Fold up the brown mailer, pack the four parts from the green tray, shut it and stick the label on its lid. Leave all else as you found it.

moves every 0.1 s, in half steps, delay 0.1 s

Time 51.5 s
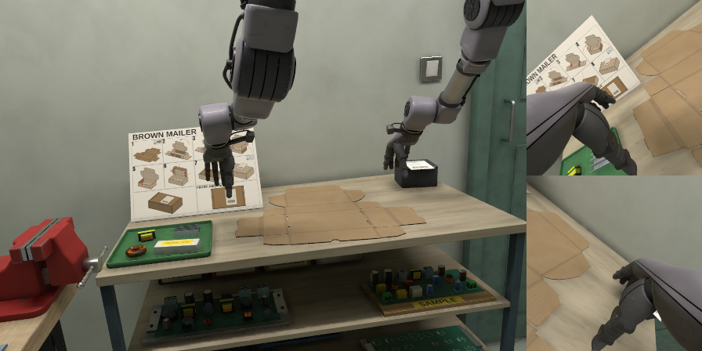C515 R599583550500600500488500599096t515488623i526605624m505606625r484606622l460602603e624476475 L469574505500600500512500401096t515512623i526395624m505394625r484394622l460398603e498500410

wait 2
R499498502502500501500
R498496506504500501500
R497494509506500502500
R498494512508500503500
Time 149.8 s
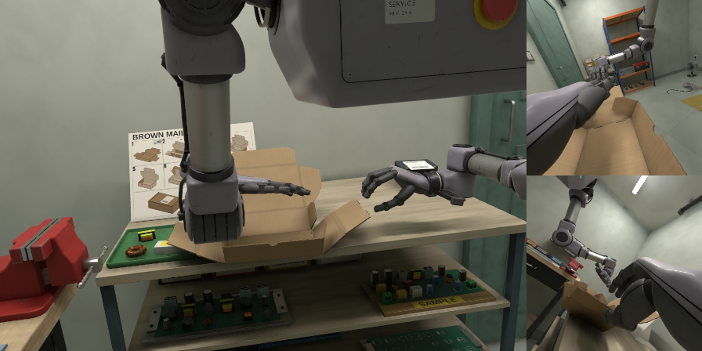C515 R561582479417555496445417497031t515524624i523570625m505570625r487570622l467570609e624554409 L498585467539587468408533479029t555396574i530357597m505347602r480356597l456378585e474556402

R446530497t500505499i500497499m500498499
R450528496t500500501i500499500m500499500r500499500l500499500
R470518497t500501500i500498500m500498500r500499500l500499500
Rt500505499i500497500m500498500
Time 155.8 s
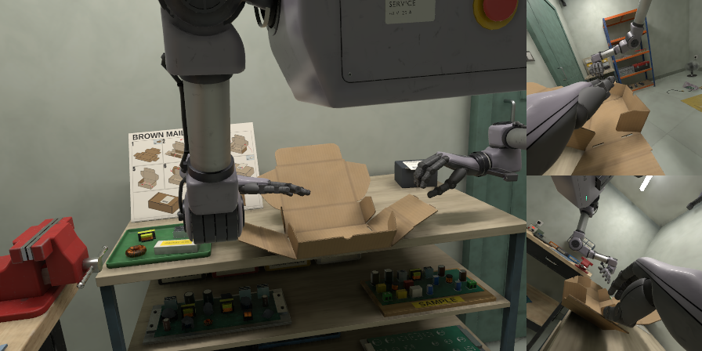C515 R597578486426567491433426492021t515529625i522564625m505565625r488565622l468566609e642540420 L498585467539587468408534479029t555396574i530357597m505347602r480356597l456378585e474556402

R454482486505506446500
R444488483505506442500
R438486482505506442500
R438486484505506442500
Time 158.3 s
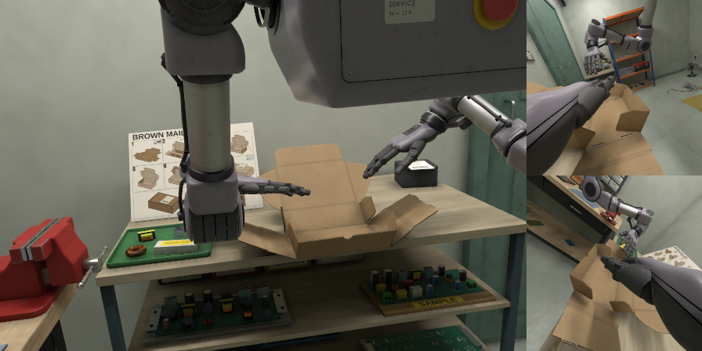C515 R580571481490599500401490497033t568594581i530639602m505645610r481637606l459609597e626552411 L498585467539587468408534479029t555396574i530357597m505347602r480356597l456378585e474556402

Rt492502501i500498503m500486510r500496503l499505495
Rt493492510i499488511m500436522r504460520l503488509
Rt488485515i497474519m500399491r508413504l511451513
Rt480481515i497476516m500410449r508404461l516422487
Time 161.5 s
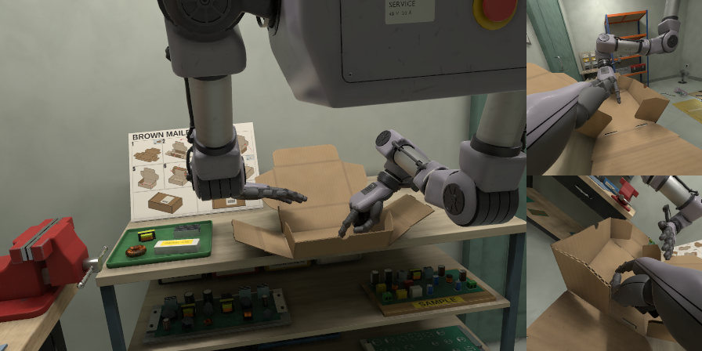C515 R556606481494600500401494491000t533578595i527617619m505540564r489537559l473537554e585559407 L496593481536582455407529480029t555396574i530357597m505347602r480356597l456378585e474544424

Ri498483507 L504524476
Ri498481507 L509516469502500502500
Ri498480507 L514510466506500501500
L517514460508500501500
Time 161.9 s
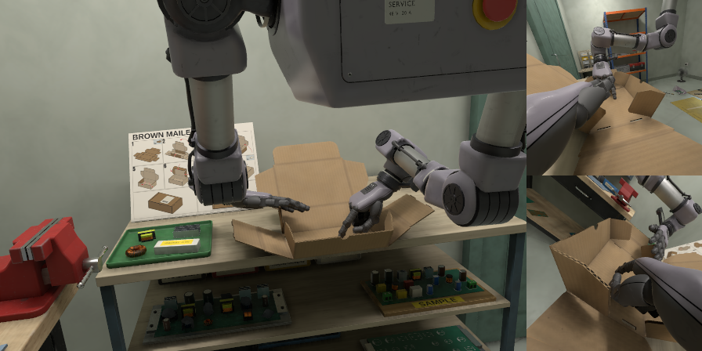C515 R556606481493600499401493491000t533578595i527616619m505540564r489537559l473537554e585559407 L497597477535583456406529480029t555396574i530357597m505347602r480356597l456377584e475546422

Ri498480506 L517520456506500501500
Ri498480506 L517526458504500503500
R505514495i498479506 L514528464502500502500
R505506495i498478506 L511528469500500502500
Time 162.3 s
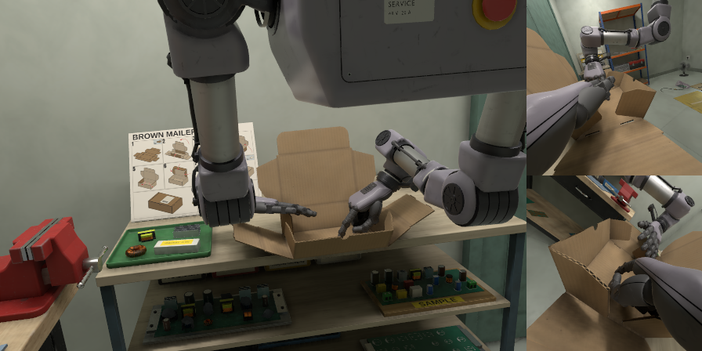C515 R555606481493600499401493491000t533578595i527614620m505540564r489537559l473537554e585559407 L501600471535586463406530482029t555396574i530357597m505347602r480356597l455376582e479552411

R505494495i498477506 L505524479498500502500
R507482495i498477505
R509468497i498480504 L503514492
R504454499i498484502 Ll501503504
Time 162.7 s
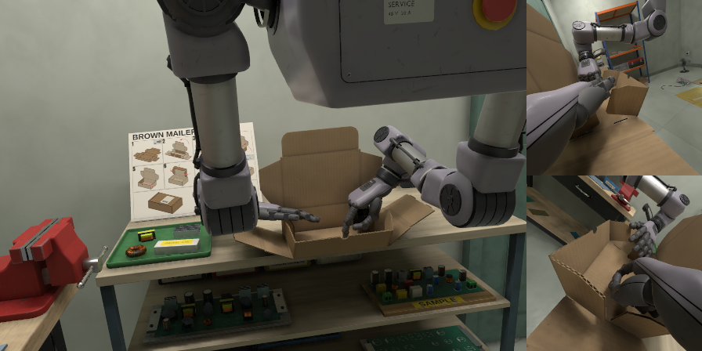C515 R556603480496600499400496491000t533578595i525595625m505540564r489537559l473537554e584559407 L502602468535588467406531484029t555396574i530357597m505347602r480356597l455376582e480554407

R506434499500504500500i501505499 Ll501503505
R523410496500514510500i501514498
R552408492499522516500i502516497 Ll501505506
R587434486499528516500i501512497 Ll501505506
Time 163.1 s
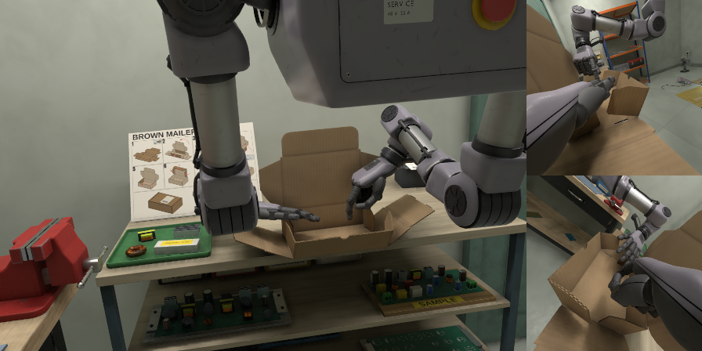C515 R561586480492600501400492500000t533578595i526601624m505540564r489537559l473537554e592560406 L502602468535588467406532485029t555396574i530357597m505347602r480356597l455376583e480554407

R611470479500528514500i501509497 Ll501504505
R617496466504528515500 Ll501505506
R604524456506524515500
R576566445510520514500i500501500
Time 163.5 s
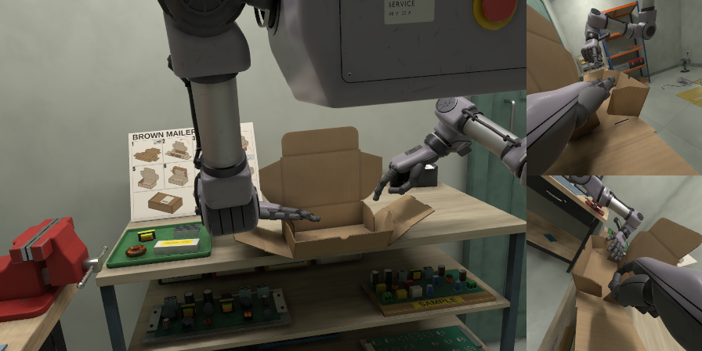C515 R580582476484599505403483517000t533578595i526610621m505540564r489537559l473537554e625555397 L502602468535588468406532485029t555396574i530357597m505347602r480356597l456377585e480554407

R534582455511512510500
R487564478
R451532500502496500500
R428512507494486499500
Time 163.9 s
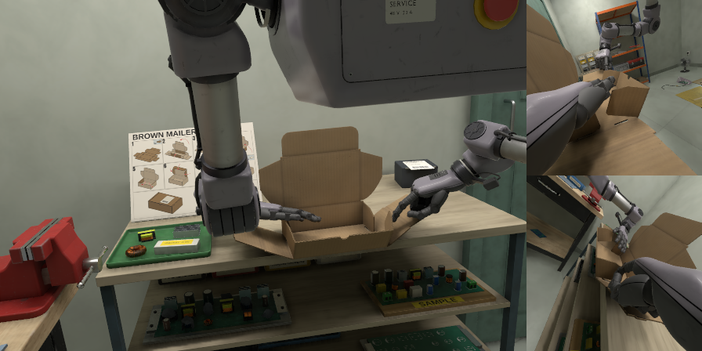C515 R584595469479597512405477523000t533578595i526610621m505540564r489537559l473537554e639547383 L503602468535588467406532484029t555396574i530357597m505347602r480356597l456379587e480554407

R424510496484476497500
R433518485474466498500 Ll501503503
R449524478470460499500
R469526479473466502500 Ll501502502
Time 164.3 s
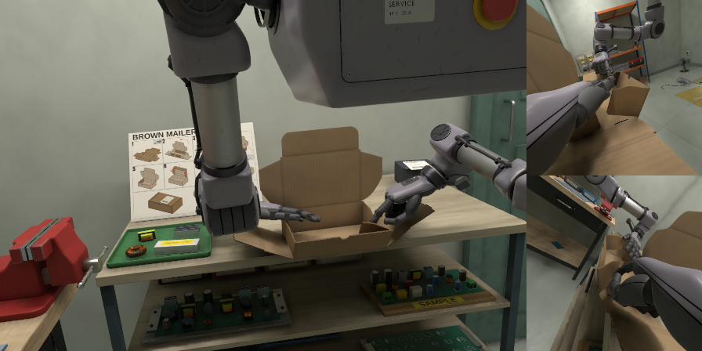C515 R570599467479598495402479507000t533578595i526610622m505540564r489537559l473537554e616558390 L502602468535588467406531485029t555396574i530357597m505347602r480356597l456380587e481554407

R492514489488486502500 Ll500501501
R519490509512516500500i500501500
R545468523529538497500 L499512494
R569462525533544499500
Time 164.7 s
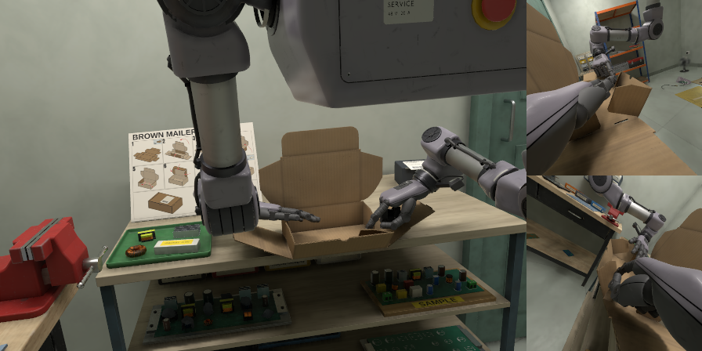C515 R570599467479597493402479505000t533578595i527611621m505540564r489537559l473537554e611559395 L502602468535588467406531485029t555396574i530357597m505347602r480356597l456379586e481554407

R568458515527538506500
R548440493522534516500
R521434467520532526500
R497458445525532532500 Ll500501502
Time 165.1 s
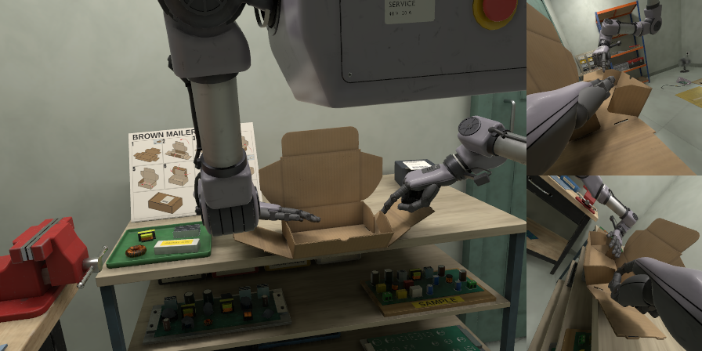C515 R581588470474595517408470527000t533578595i526611621m505540564r489537559l473537554e636549382 L502602468535588467406531484029t555396574i530357597m505347602r480356597l456379586e480554407

R475492429531530535500
R445516412535530534500
R435524413532528527500
R456516444520518515500 Ll501504504
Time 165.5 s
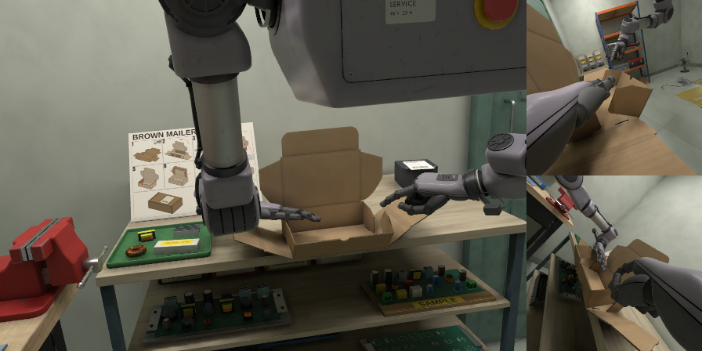C515 R573587455460581543425444535000t533578595i526611621m505540564r489537559l473537554e642538359 L503602468535588467406532485029t555396574i530357597m505347602r480356597l455377584e480554407

R488504484507506505500
hold
Ll500501501
Ll500501501
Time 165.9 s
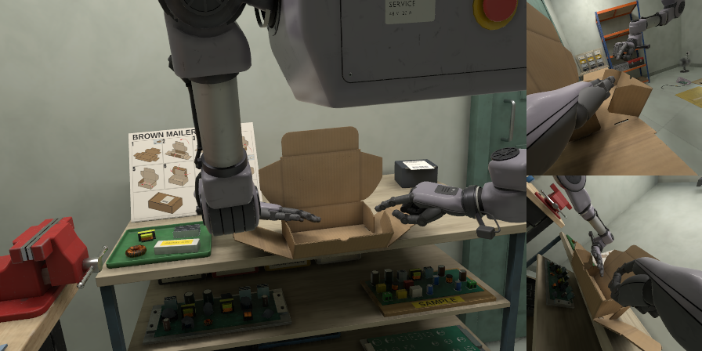C515 R570588451459576550430438536000t533578595i526611621m505540564r489537559l473537554e633538348 L502602468535588467406531484029t555396574i530357597m505347602r480356597l456379586e480554407

hold
R468510487507504505500
R422524471517510511500 Ll501502503
R389540458523516518500 Ll500501502
